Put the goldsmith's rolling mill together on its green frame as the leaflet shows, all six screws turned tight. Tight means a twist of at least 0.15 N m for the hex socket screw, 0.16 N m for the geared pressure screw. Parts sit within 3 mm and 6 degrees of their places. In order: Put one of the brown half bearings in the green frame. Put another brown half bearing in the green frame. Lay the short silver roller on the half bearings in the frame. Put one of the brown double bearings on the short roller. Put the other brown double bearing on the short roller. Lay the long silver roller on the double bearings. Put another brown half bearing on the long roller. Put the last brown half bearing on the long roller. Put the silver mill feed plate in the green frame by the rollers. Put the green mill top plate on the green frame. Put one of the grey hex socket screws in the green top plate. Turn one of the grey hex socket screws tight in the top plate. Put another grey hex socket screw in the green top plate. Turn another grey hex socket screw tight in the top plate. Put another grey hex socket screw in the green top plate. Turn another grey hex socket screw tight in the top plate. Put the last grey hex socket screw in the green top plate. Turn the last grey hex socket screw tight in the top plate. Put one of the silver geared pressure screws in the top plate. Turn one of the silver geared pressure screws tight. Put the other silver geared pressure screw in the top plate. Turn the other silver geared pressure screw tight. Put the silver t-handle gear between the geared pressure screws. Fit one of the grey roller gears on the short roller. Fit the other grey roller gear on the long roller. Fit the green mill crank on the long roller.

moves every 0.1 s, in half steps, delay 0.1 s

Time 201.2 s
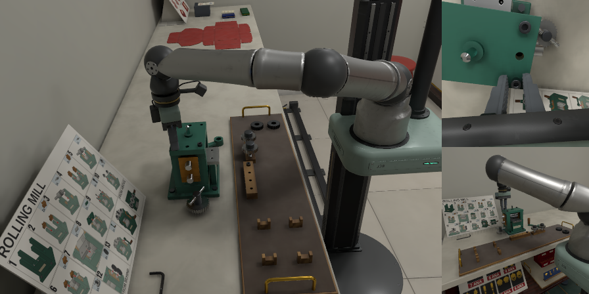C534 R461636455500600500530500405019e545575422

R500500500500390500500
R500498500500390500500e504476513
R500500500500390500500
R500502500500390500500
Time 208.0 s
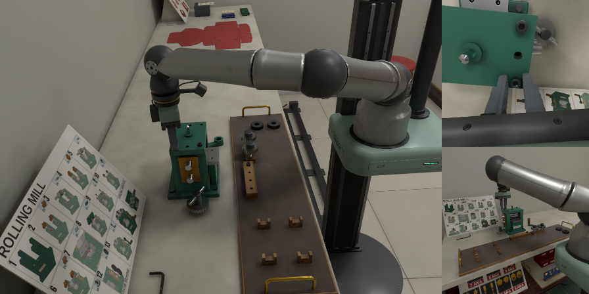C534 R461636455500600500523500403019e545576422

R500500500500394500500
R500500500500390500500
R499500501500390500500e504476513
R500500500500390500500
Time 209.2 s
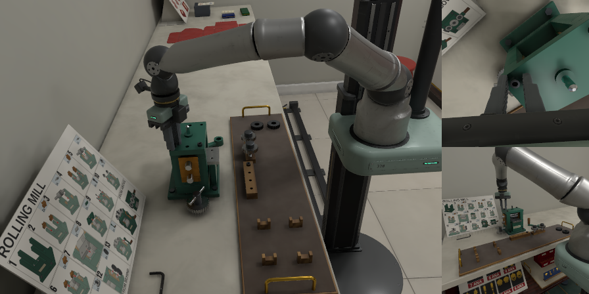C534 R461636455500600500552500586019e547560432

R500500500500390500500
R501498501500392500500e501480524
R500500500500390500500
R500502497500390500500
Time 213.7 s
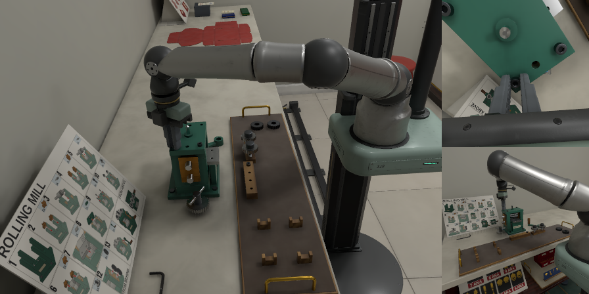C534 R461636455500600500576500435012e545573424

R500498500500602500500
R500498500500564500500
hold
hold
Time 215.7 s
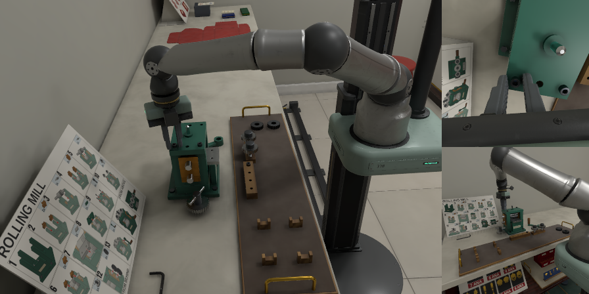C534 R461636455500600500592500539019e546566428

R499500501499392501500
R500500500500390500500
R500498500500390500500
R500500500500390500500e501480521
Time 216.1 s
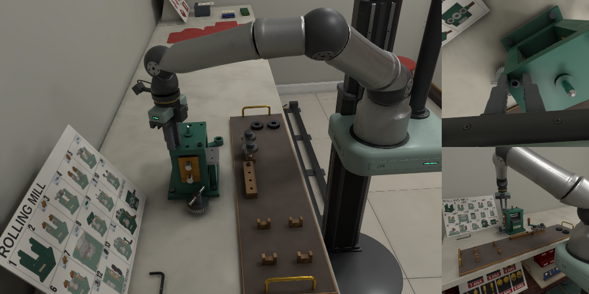C534 R461636455500600500533500594019e547560433

R500500500500390500500
R500500500500392500500
R500498500500392500500
R500500500500390500500e501482524
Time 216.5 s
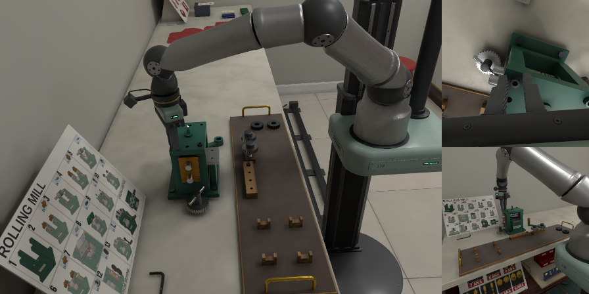C534 R461636455500600500452500588019e547555439

R500500500499390501500
R500500500500392500500
R501500501501392501500
R500500500500390500500e500486525
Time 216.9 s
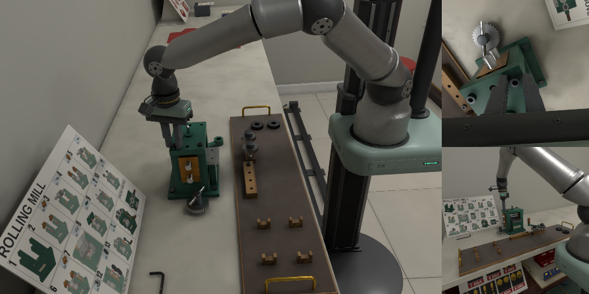C534 R461636455500600500403500524019e546551445

R500500500500390500500
R499500499500392500500
R500500500499392501500
R500500500499416501500
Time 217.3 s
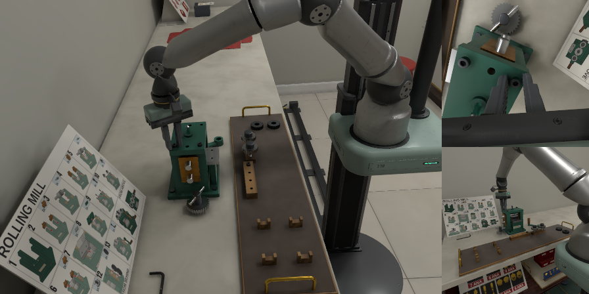C534 R461636455500600500417500444019e546548451

R500498500500460500500
hold
hold
R500502500500500500481
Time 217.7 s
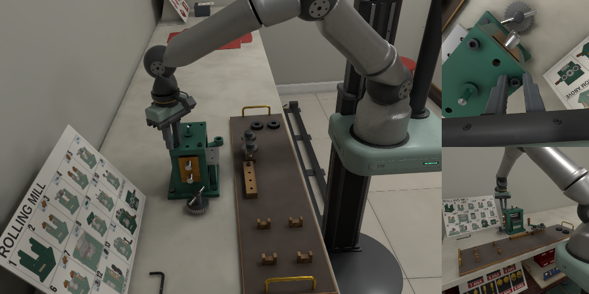C534 R461636455500600500436500423019e546547454

hold
hold
hold
R500502500500526500500e502506487
R500502500500570500500
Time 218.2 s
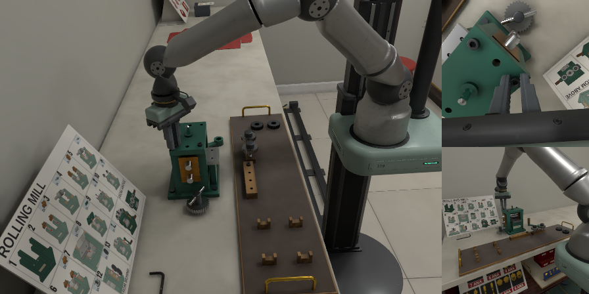C534 R461636455500600500436500423012e546547454

R500502500500598500500
R500502500500608500500
R500500500500610500500e502514467
R500500500500612500500
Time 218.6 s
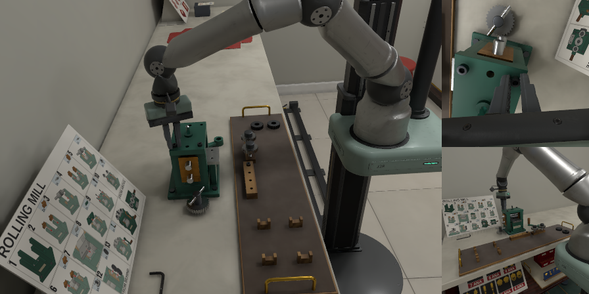C534 R461636455500600500403500477012e546549449

R500500500501612499500
R500500500501610499500e499520467
R500500500500610500500
R500500500500608500500
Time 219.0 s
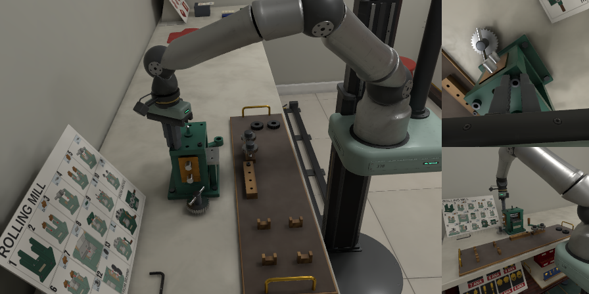C534 R461636455500600500418500558012e547552442

R500500500500608500500e500524472
R500500500500610500500
R500500500500610500500
R499500501500608500500e498524472
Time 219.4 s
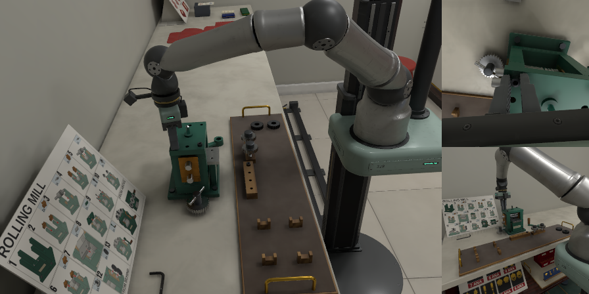C534 R461636455500600500488500599012e547557436

R499500501500610500500
R499500501501610499500
R499500501501608499500
R499500501501610501500e499530476
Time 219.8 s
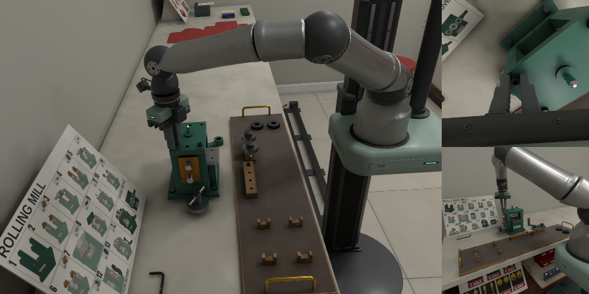C534 R461636455500600499565500576012e546562431

R499500501501610501500
R499500501500610500500
R500500503500610500500e496526482
R500500503501610499500
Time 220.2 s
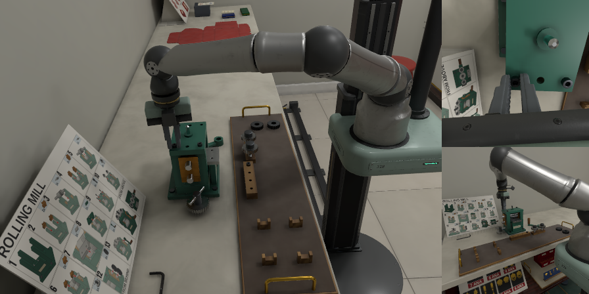C534 R461636455500600499600500502012e546568427

R500500503501608499500
R500500503500608500500e496528484
R501500501500610500500
R501498501501610499500
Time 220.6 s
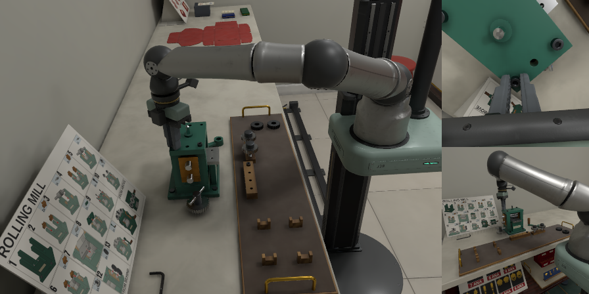C534 R461636455500600499569499428012e545573423

R501498501501584499500e496522490
R501498501501540499500
hold
hold
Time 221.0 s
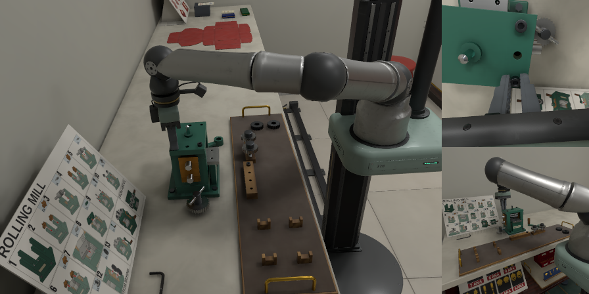C534 R461636455500600500517500401012e545578421

R501498501500500500510
R501498501500500500507
hold
hold
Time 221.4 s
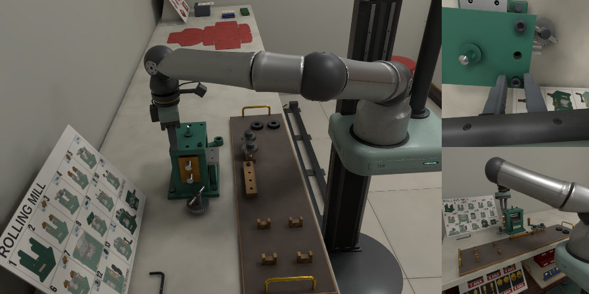C534 R461636455500600500516500401019e545577421

R499502499500492500500
R500502500500454500500
R500500500500412500500
R500498500500394500500e504480510
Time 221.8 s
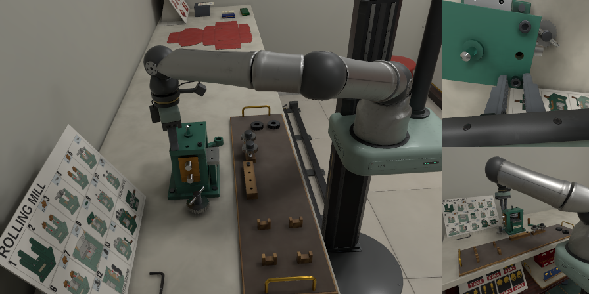C534 R461636455500600500531500405019e545576422

R500500500500392500500
R500500500500390500500
R501500501500390500500e505474514
R500500500499390501500
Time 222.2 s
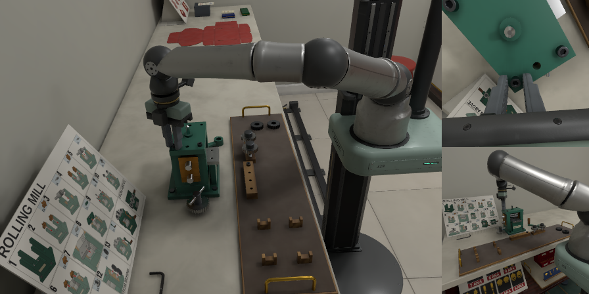C534 R461636455500600500591500458019e546571425

R500500500500390500500e504476516
R500498500500390500500
R499500499500392500500
R500500500500392500500e501476518
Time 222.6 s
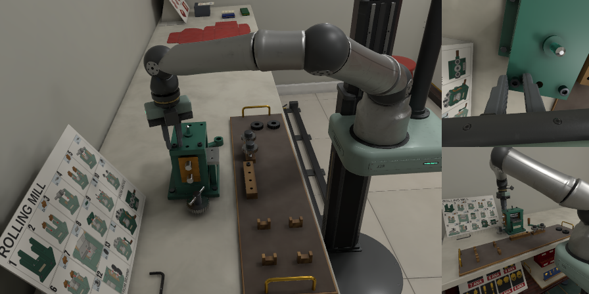C534 R461636455500600500592500539019e546565428

R500500500500390500500
R501500499500390500500
R500500503500390500500e503478523
R500500500500392500500
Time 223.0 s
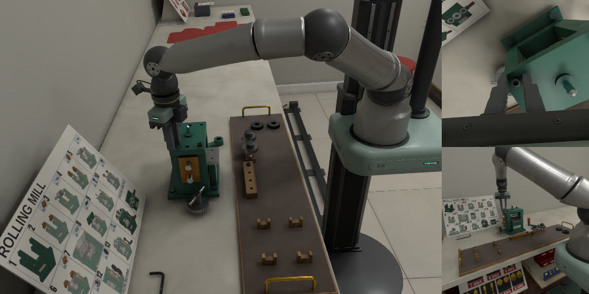C534 R461636455500600500533500594019e547559433

R499500499500390500500
R500498500500390500500e500480525
R500500500500392500500
R500500500500392500500
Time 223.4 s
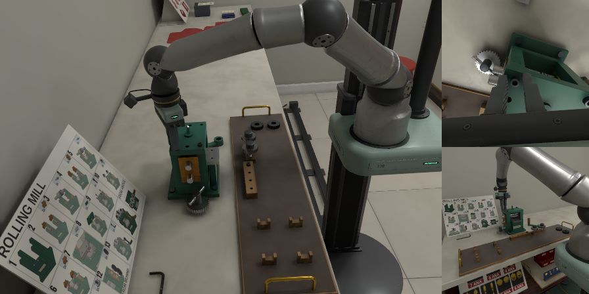C534 R461636455500600500452500588019e547555439

R501500501500390500500e500482528
R500500500500390500500
R500500500500390500500
R500498500499390499500e498484527
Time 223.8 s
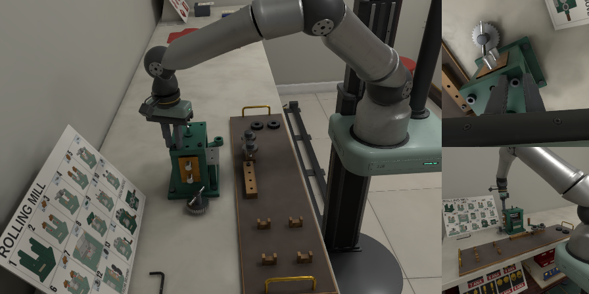C534 R461636455500600500403500523019e547551445

R501500499500392500500
R499500499499392501500
R501500501500398500500
R499500501500436500500
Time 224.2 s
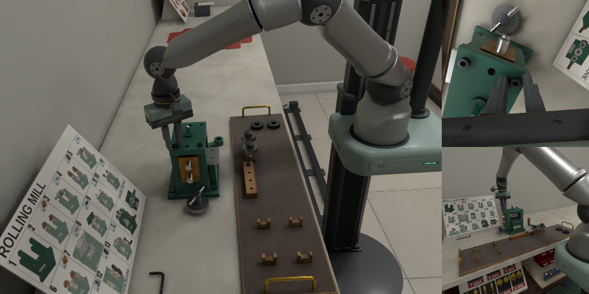C534 R461636455500600500417500444019e546548452

hold
hold
R501500499500500500481
hold
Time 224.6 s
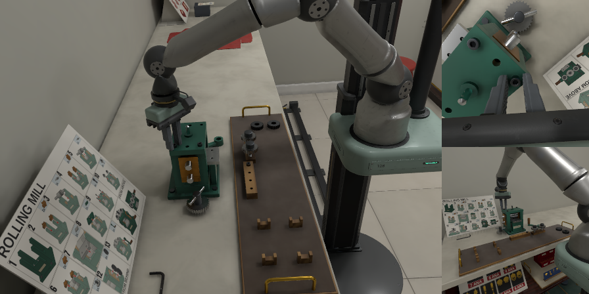C534 R461636455500600500436500423019e546547454

R500500500
hold
R500500500500508500500
R500500500500546500500e503508483
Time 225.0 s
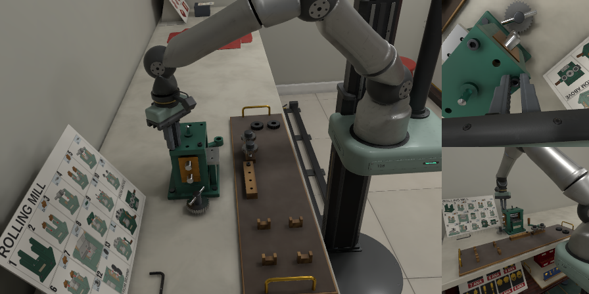C534 R461636455500600500437500423012e546547454

R500500500500588500500
R500500500500606500500
R500500500500610500500
R500500500500610500500e500516466
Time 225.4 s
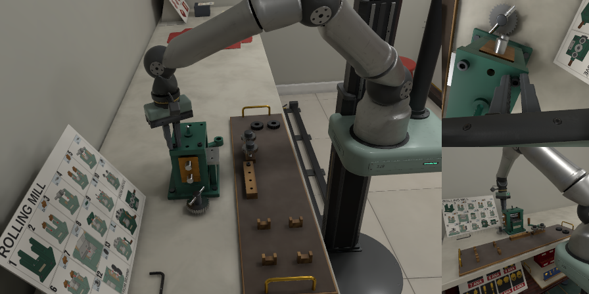C534 R461636455500600500405500468012e546549450

R500500500501610499500
R500500500501608499500
R500500500500608500500
R500500500500610500500e500520469
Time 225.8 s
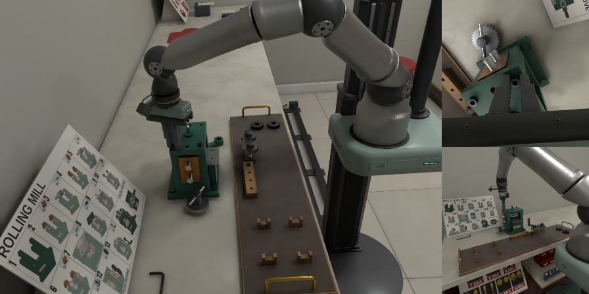C534 R461636455500600500408500539012e547552443

R500500500500610500500
R500500500500610500500
R500500500500610500500e499524473
R500500500500608500500
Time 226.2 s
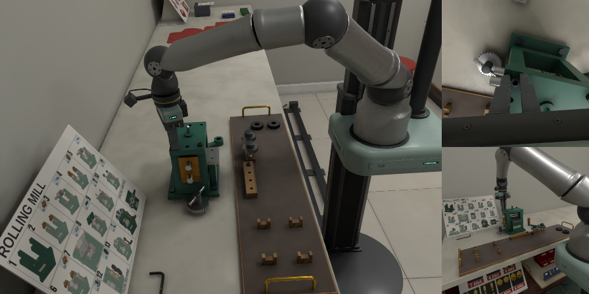C534 R461636455500600500478500597012e547556437

R500500500501608499500
R500498500501610499500e498528475
R500498500500610500500
R500498500500610500500
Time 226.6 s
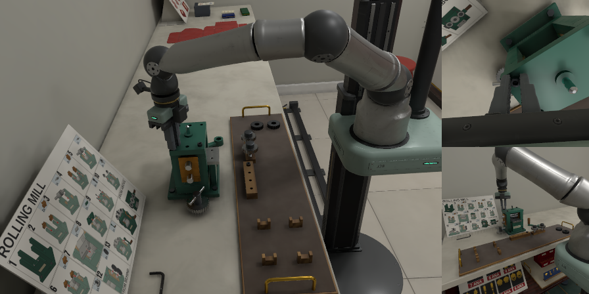C534 R461636455500600500557500582012e547562431

R500498500500610500500e497528477
R500498500500610500500
R499498501500610500500
R500500503500610500500e497526483
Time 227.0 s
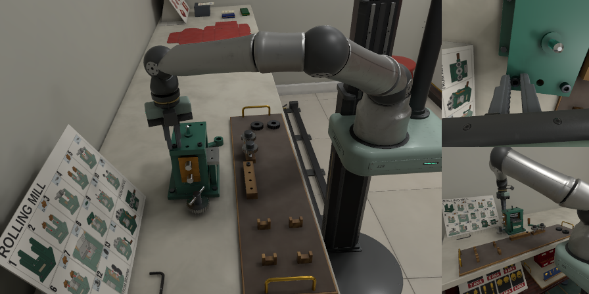C534 R461636455500600500599500513013e546568427

R500500500500610500500
R500500500501610499500
R499500501501610499500e495530486
R500500500500610500500
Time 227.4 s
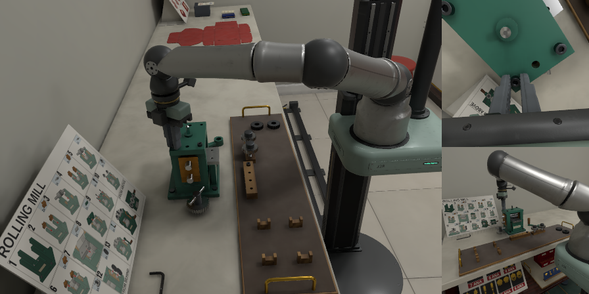C534 R461636455500600500577500436012e545573424

R500500500501602501500
R501500501500564500500
R500500500500524500500
hold
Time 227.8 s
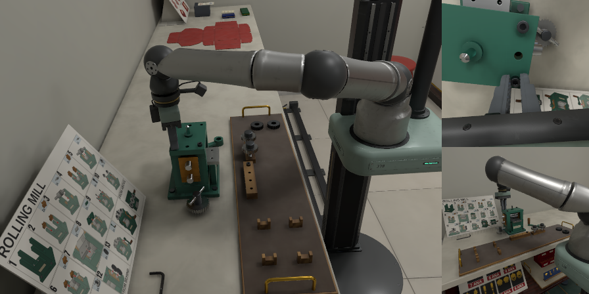C534 R461636455500600500518500402012e545577422

hold
R499500501500500500512
hold
hold
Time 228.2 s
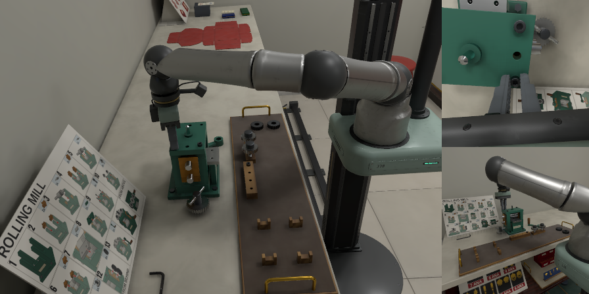C534 R461636455500600500516500401024e545577422

hold
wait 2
R503492500500498500503e504502496
R504480501500492500500
R513468504500476500500
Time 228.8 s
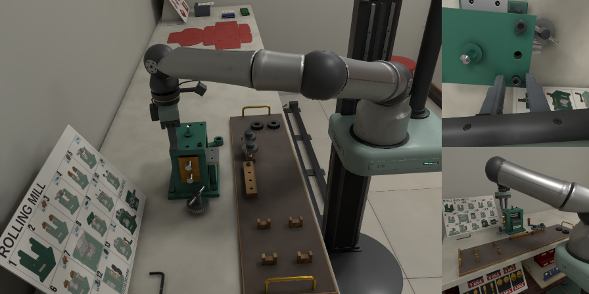C534 R461635455500600500517500402027e545577421

R524458510500460500500
R538460516500440500500
R549468522500424500500e538454496
R556482523500420500500
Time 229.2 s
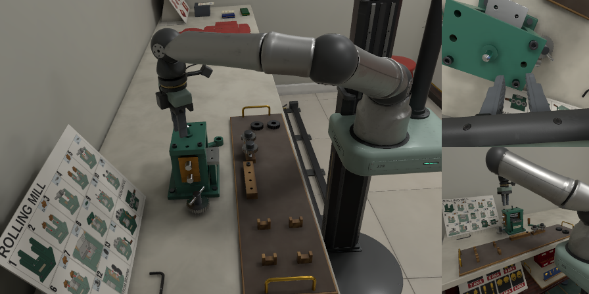C534 R467627458500600499552500414027e549569422

R559494523500418500500
R560508525500416500500
R559520523503418500500e542460503
R555532522503418500500e537466506
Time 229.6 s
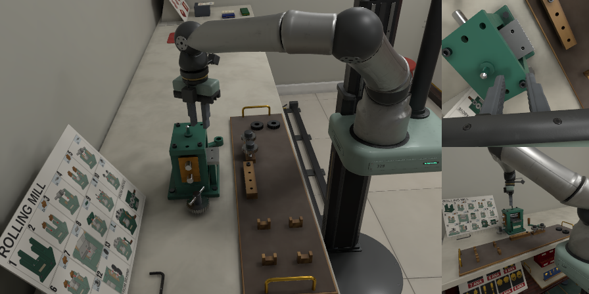C534 R480626463500600499592500461027e559558422

R551540520500418500500e530464513
R549544522500416500500e524464519
R546546519501416499500
R542548518501418499500
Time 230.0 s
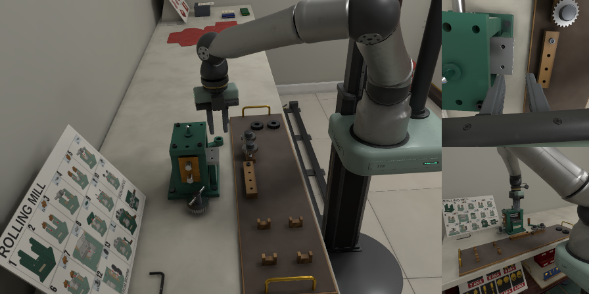C534 R492636468499600500597501523027e566550425

R539552518500418500500
R539554515500418500500
R539554515500418500500e498478533
R537554515500418500500
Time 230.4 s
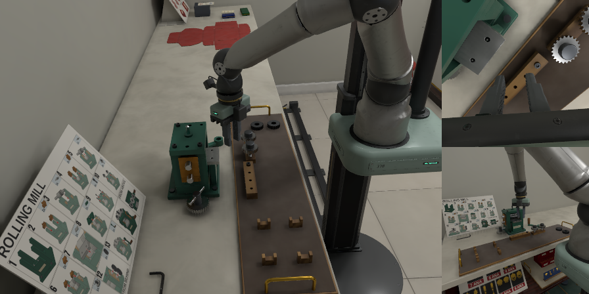C534 R500647471500600500565500576027e568543432

R534556515500418500500
R531556515500420500500
R528552512500426500500
R521538507500444500500
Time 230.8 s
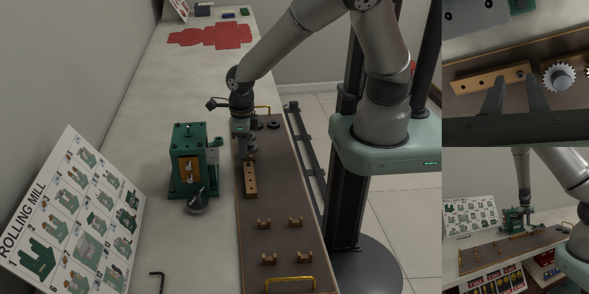C534 R508660475500600500509500600027e565539441

R514524506500464500500
R506510503500482500500
R501502501
hold
